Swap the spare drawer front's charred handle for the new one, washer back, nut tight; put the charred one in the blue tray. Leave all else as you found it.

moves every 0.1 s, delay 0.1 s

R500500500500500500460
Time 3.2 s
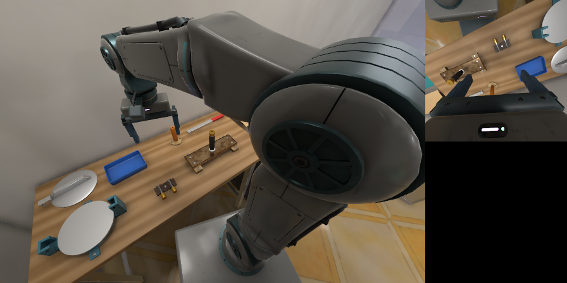C547 R459582335500600501404500471110e524517275

R505501504500508500460
R514503509499520500460
R525505518499528500474
R535507526499530499500
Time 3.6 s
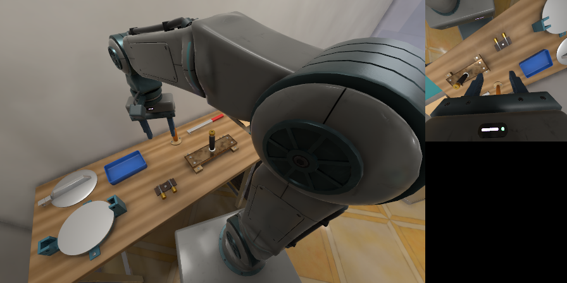C547 R465583339500600500400500494044e524517275

R542510530500531499500
R545512532500531500500
R545513532501531500500
R544514533500530500500
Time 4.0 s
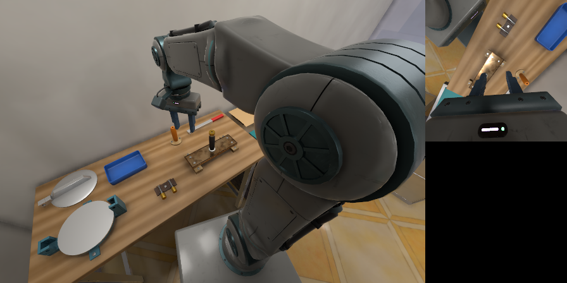C547 R482588352500600500407500538044e525517276

R542517531500530499500
R539520528500531499500
R530521521501531499500
R518519513501530500500
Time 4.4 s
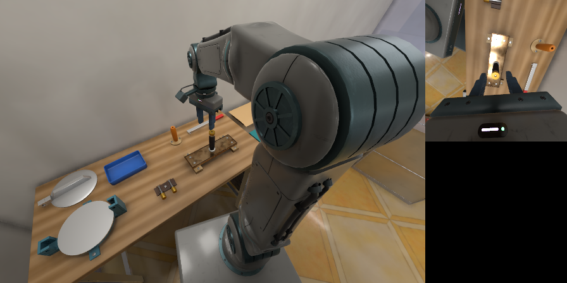C547 R498596363500600500433500574044e525517282

R508512506500523500500
R502505502
hold
R500500500
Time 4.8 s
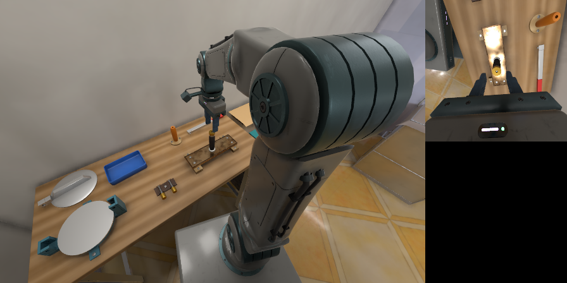C547 R500599365500600500449500586044e525517284

R500500500501500500500
R500503500501514499500
R500506500500534499500
R500510500500549500500
R501513501500554500500
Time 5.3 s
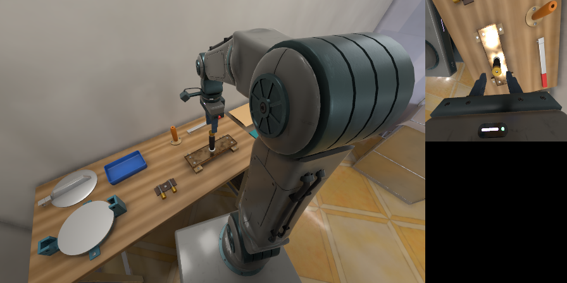C547 R500601365500600500478500597044e524517284

R501514501500554500500
R500514501500554499500
R500511500500554499500
R500508500500554500500
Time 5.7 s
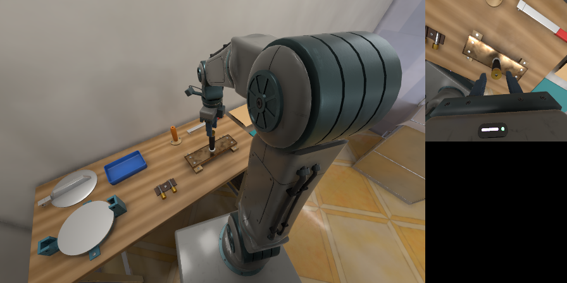C547 R500606365500600500553500585044e524518286

R501505500501541500500
R500502500500520500500
R500500500500505500500
hold
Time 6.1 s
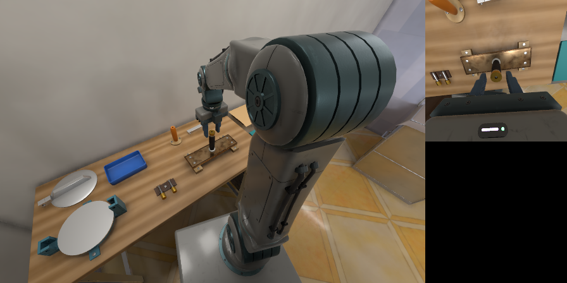C547 R500608365500600500585500552044e524518287

hold
R500500500
R500502500500500500460
R500502500500500500460
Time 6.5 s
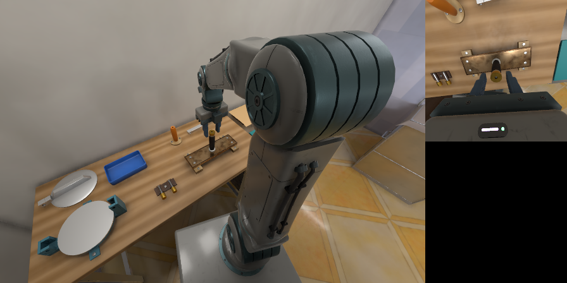C547 R501609366500600500585500552035e524518287

R500501500500500500465
hold
hold
R500500500500486500500
R500500500500463500500
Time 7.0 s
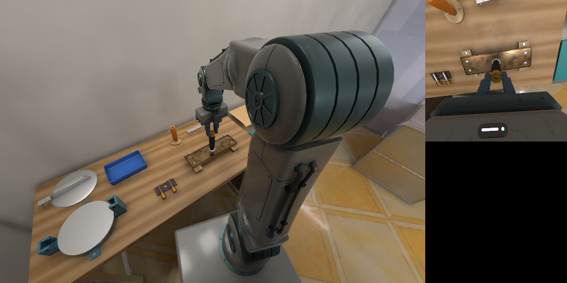C547 R501609366500600500582500558024e524518287

R500500500500447500500
R500500500500443500500
R500500500500443501500
R500500500500442501500
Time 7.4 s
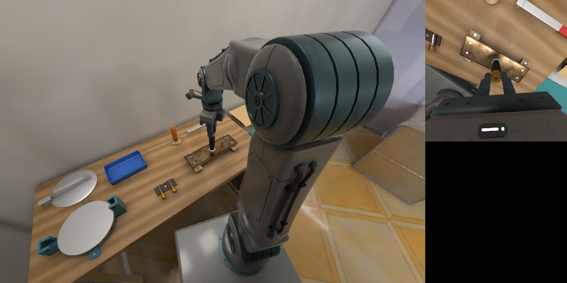C547 R501609366500600500518499598024e524518287

R500500500500442500500
R500500500500442500500
R500500500500443500500
R500500500499443500500
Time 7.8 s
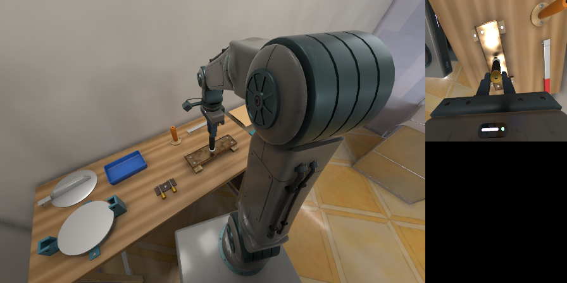C547 R501609366500600501440500580024e524518287

R500500500499442501500
R500500500499442501500
R500500500500442500500
R500500500500442500500
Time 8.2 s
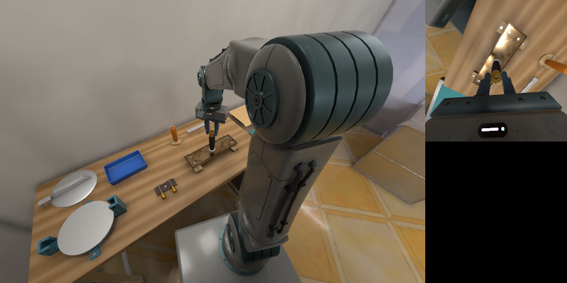C547 R501609366500600500400500510024e524518287

R500500500500442501500
R500500500500443501500
R500500500500443501500
R500500500500442501500
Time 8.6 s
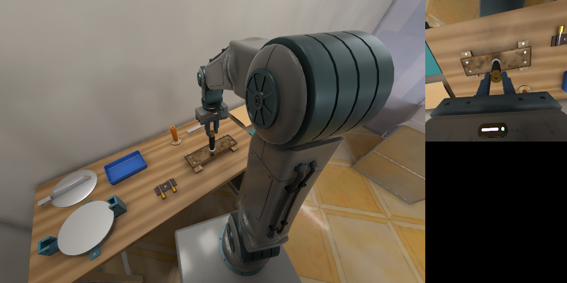C547 R501609366500600501425501434024e524518287

R500500500499442501500
R500500500499442500500
R501500500500443500500
R501500500500443501500
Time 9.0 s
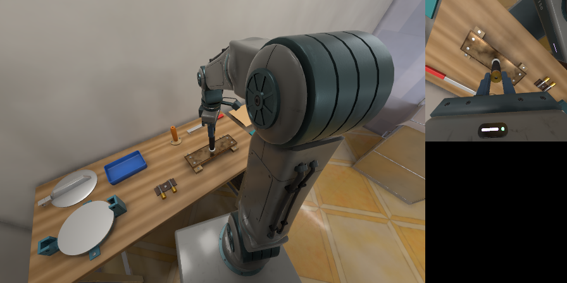C547 R501609366500600501498501400024e524518287

R501500500500442501500
R500500500500442500500
R500500500500442500500
R500500500500442500500
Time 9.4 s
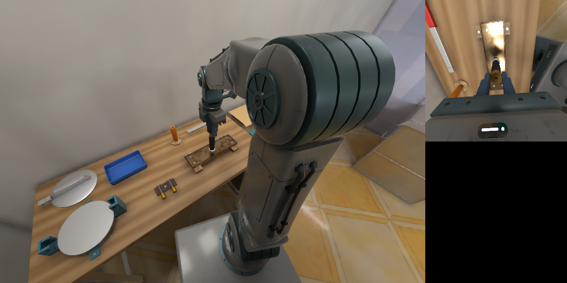C547 R501609366500600500572500431024e524518287

R500500500500442500500
R500500500500443500515
R500500500500471500500
R501500500500515500500
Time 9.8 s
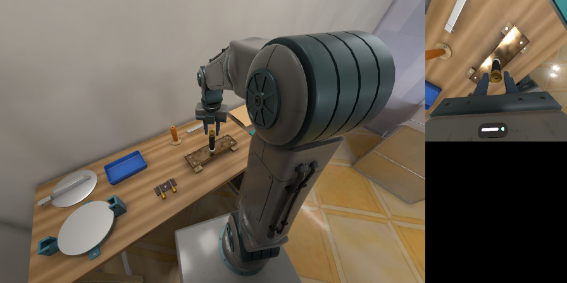C547 R501609366501600501600500493039e524518287

R501500500500547500500
R500500500500557500500
R499500500500558500500
R500500500500558500500
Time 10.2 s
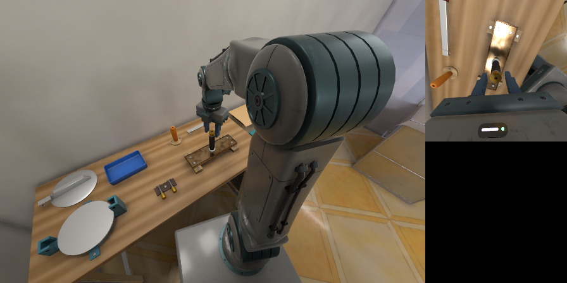C547 R501609366500600500570500428039e524518287

R500500500500558500500
R500500500500558499500
R500500500500558499500
R500500500500558500500
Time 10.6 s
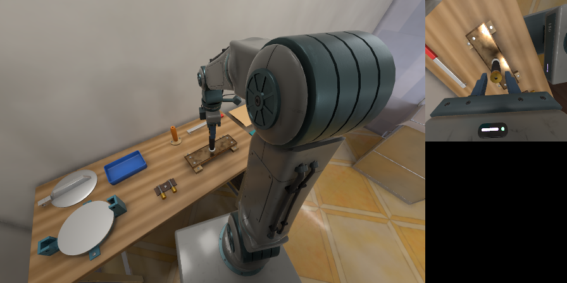C547 R501609366500600501494501400039e524518287

R500500500500558500500
R500500500500557500500
R500500500500557500500
R500500500500558500500
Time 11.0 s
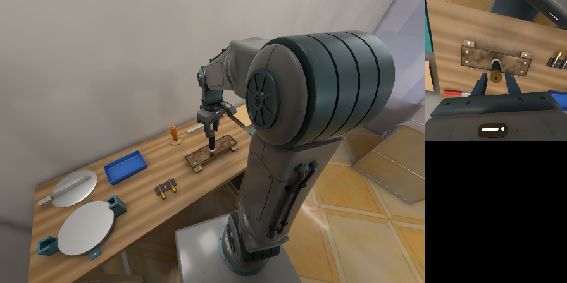C547 R501609366500600501423500437039e524518287

R500500500500558499500
R500500500500558499500
R500500500500558500500
R501500500500558500500
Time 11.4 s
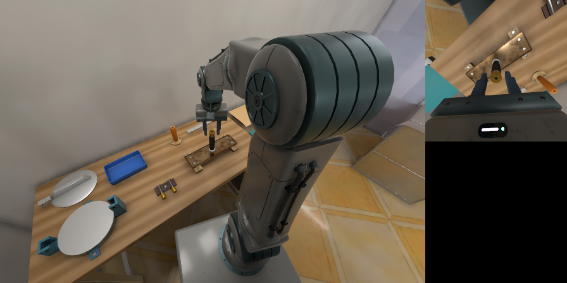C547 R501609366500600501401500515039e524518287

R500500500500558500500
R500500500500557500500
R500499500500557500500
R500500500500558500500
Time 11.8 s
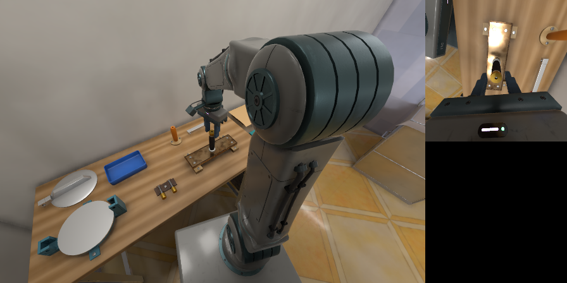C547 R501609366500600500443500582039e524518287

R500500500500558499500
R500500500500558499500
R500500500500558500500
R500500500500558500500
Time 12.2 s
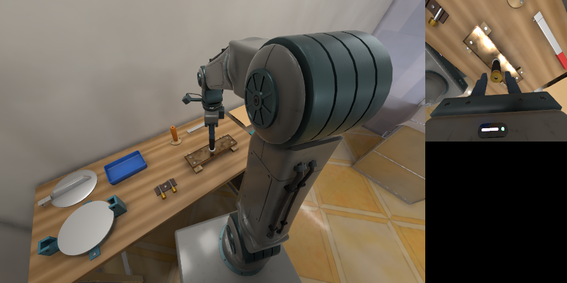C547 R501609366500600500523500597039e524518287

R500500500500557499500
R500500500500557499500
R500500500501543500500
R500499500501522500500
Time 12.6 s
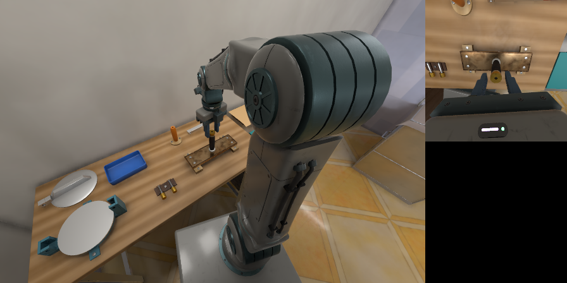C547 R501609366500600500583500555039e524518287

hold
R500500500500500500460
hold
hold
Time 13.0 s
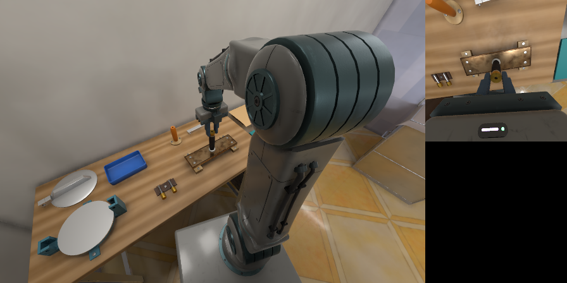C547 R501609366500600501586500551024e524518287

hold
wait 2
R500500500500477500500
R500500500500454500500
R500500500500443500500
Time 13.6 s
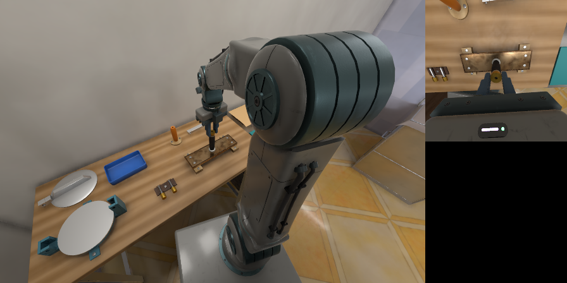C547 R501608366500600501566499575024e524518287

R500500500500443500500
R500500500499442500500
R500500500499442500500
R500500500499442501500
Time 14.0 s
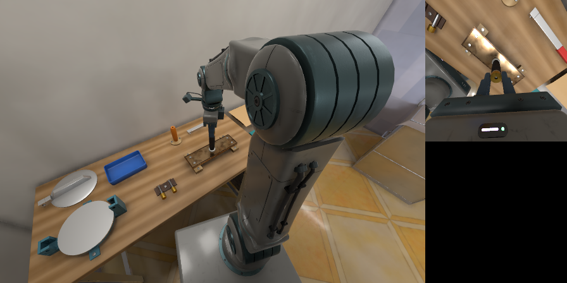C547 R501608366501600501490499600024e524518287

R500500500499442501500
R500500500500442500500
R500500500500442500500
R500500500500442500500
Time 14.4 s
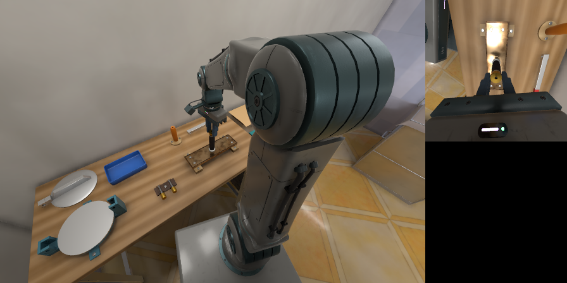C547 R501608366500600501420500560024e524518287

R500500500499442501500
R500500500499442501500
R500500500500443501500
R500500500500443501500
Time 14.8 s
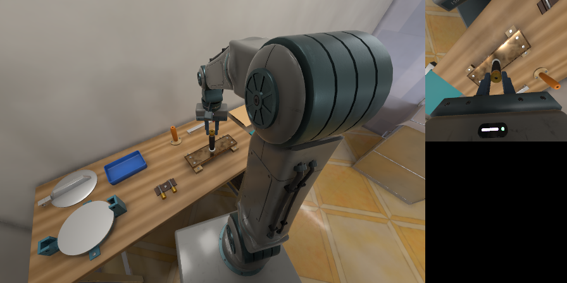C547 R501608366500600500402500482024e524518287

R500500500500442501500
R500500500500442501500
R500500500500442501500
R500500500500442500500
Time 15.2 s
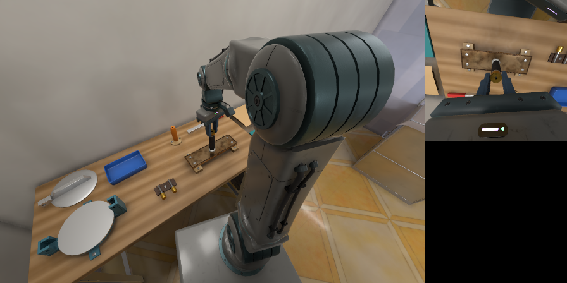C547 R501608366500600500447500415024e524518287

R500500500500442500500
R500500500500442500500
R500500500500442500500
R500500500499442501500
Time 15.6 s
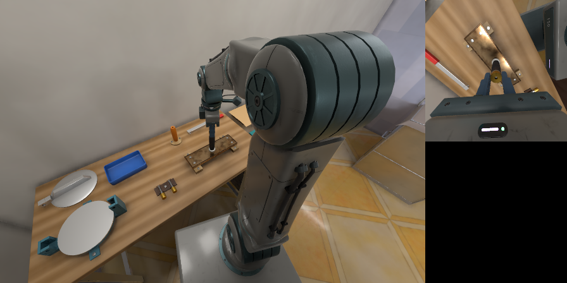C547 R501608366500600501527501404024e524518287

R500500500499442501500
R500500500500442500500
R500500500500442500500
R500500500500443500500
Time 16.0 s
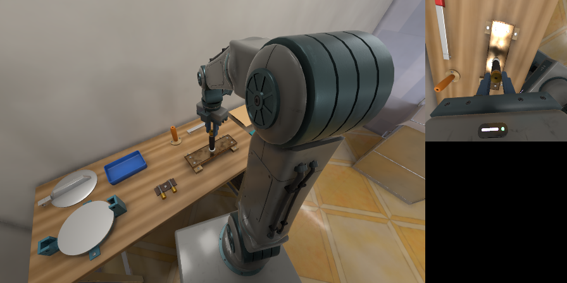C547 R501608366500600500589500455024e524518287

R500500500500450501516
R500500500500488500500
R500500500500530500500
R500500500500553500500
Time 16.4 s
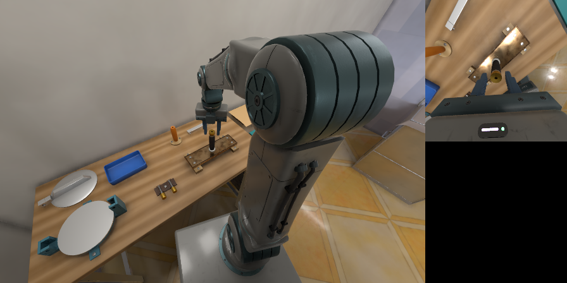C547 R501608366500600500596500474040e524518287

R501500500500558500500
R500500500500558499500
R500500500500558499500
R500500500500558500500
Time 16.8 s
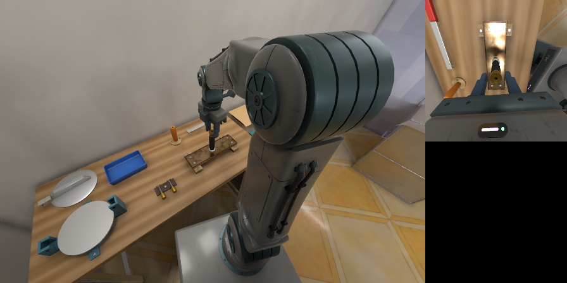C547 R501608366500600500546500411040e524518287

R501500500500558500500
R500500500500557499500
R500500500500557499500
R500500500500558500500
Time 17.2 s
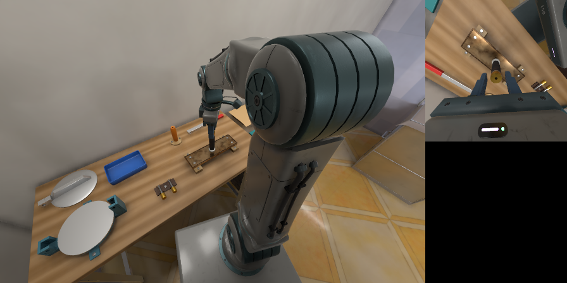C547 R501608366500600500466500406040e524518287

R500500500500558500500
R500500500500558499500
R500500500500558499500
R500500500500558500500
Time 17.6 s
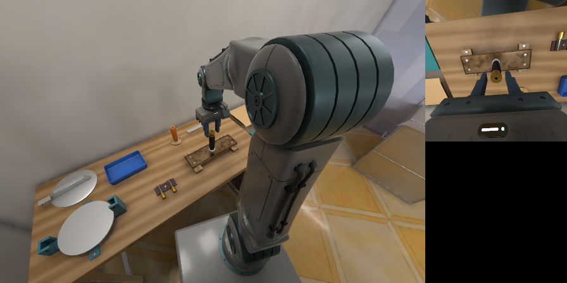C547 R501608366501600500408501462040e524518287

R500500500500558500500
R500500500500557500500
R500500500500557499500
R500500500500558499500
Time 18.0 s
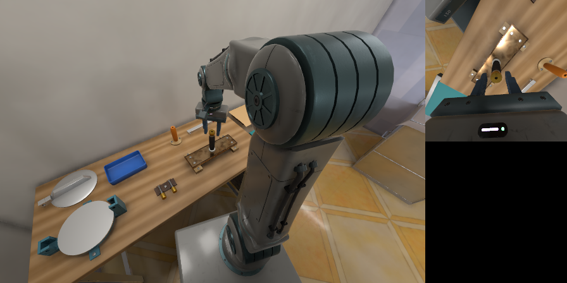C547 R501608366500600500409500542040e524518287

R500500500500558500500
R500499500501558500500
R500499500500558500500
R500500500500558500500
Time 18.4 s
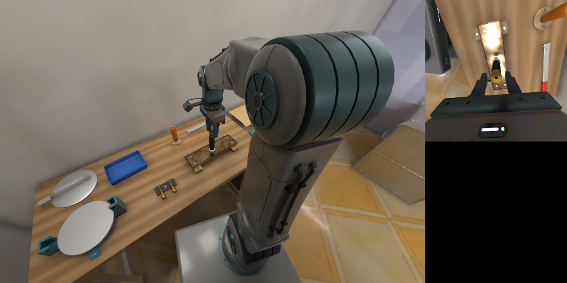C547 R501608366500600500470500595040e524518287

R500501500500557499500
R500500500500557499500
R500500500500558500500
R500500500500558500500
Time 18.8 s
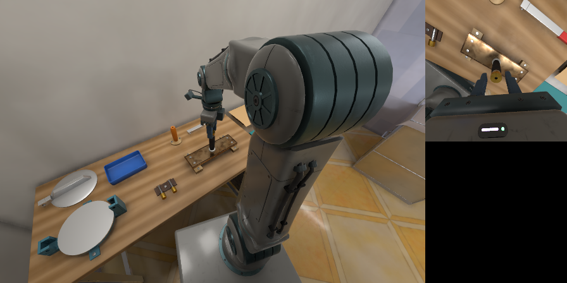C547 R501608366500600500550500587040e524518287

R500500500500554499500
R500500500500535499500
hold
hold
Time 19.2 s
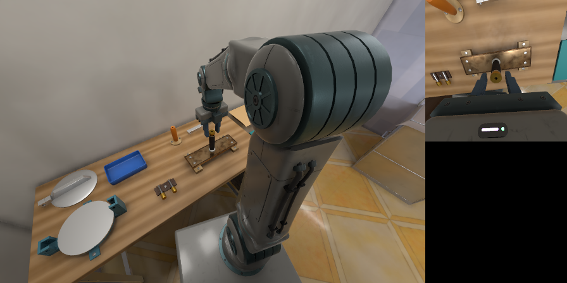C547 R501608366500600500586500551040e524518287

R500499500500500500460
hold
hold
hold
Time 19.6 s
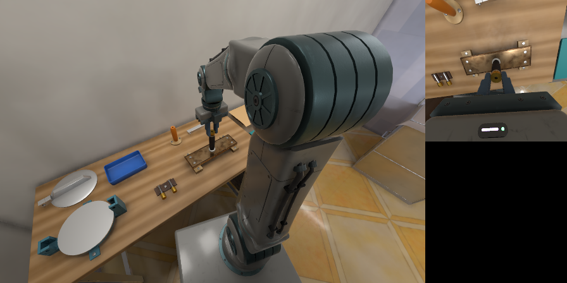C547 R501608366500600500586500551023e524518287

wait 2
R500500500500477500500
R500500500500454501500
R500500500500443501500
R500500500500442501500
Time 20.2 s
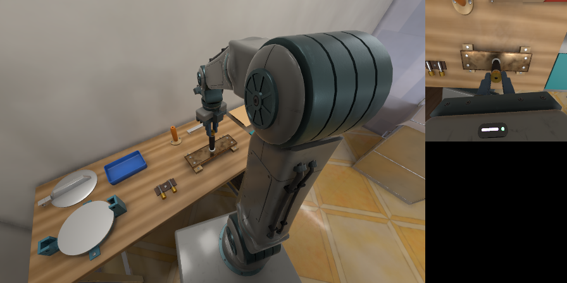C547 R501608366500600500559500581023e524518287

R500500500500442501500
R500500500500442501500
R500500500500442501500
R500500500500442501500
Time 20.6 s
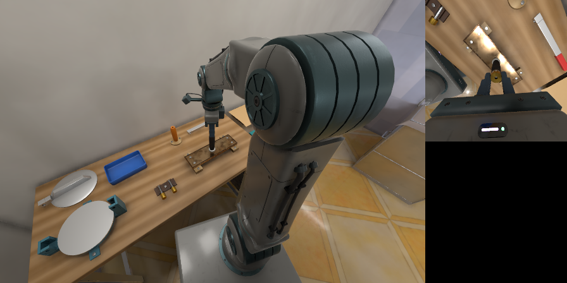C547 R501608366500600501480500598023e524518287

R500500500500443500500
R500500500500443500500
R500500500500442500500
R500500500499442500500
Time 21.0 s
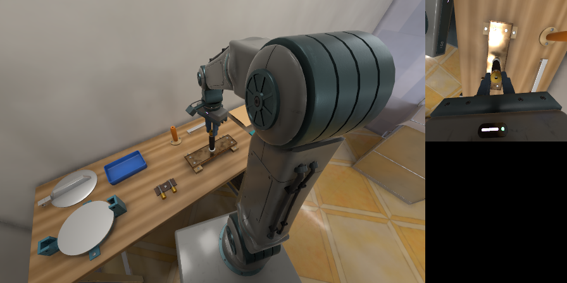C547 R501608366500600501414500552023e524518287

R500500500499442501500
R500500500499442501500
R500500500500442501500
R500500500500442501500
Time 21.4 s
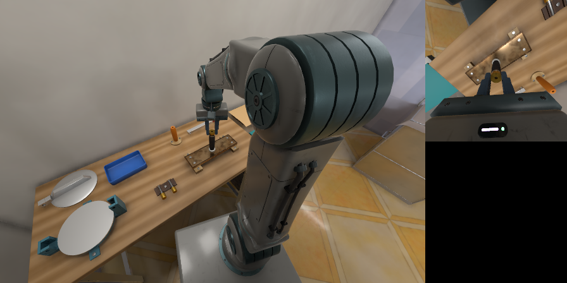C547 R501608366500600500404500472023e524518287

R500500500500442501500
R500500500500442501500
R501500500500442501500
R501500500500442500500
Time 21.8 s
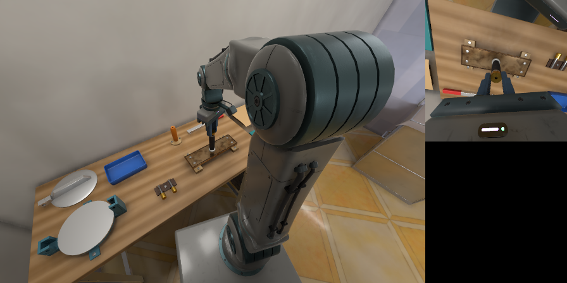C547 R501608366500600501456501410023e524518287

R501500500500443500500
R501500500500443500500
R501500500500442500500
R500500500500442500500
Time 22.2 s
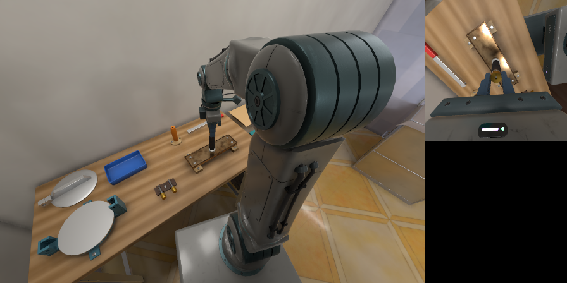C547 R501608366500600501536501407023e524518287

R500500500499442500500
R500500500499442501500
R500500500500442501500
R500500500500450500517
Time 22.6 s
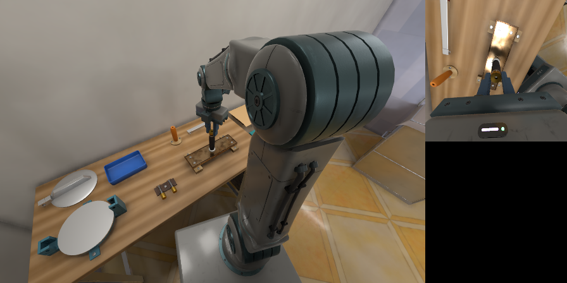C547 R501608366500600500593500464023e524518287

R500500500500488500500
R500500500500530500500
R500500500500553500500
R500500500500558500500
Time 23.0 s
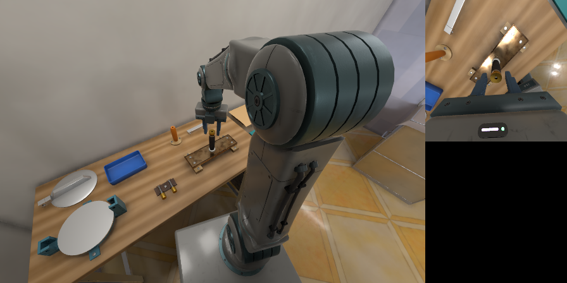C547 R501608366500600500593500464040e524518287

R500500500500558500500
R500500500500558500500
R500500500500558499500
R500500500500558499500
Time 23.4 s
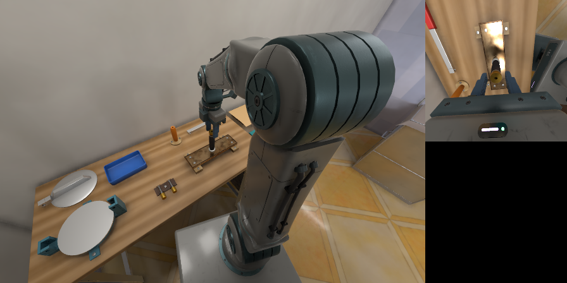C547 R501608366500600500536500407040e524518287

R500500500500557499500
R501500500500557500500
R500500500500558500500
R500500500500558500500
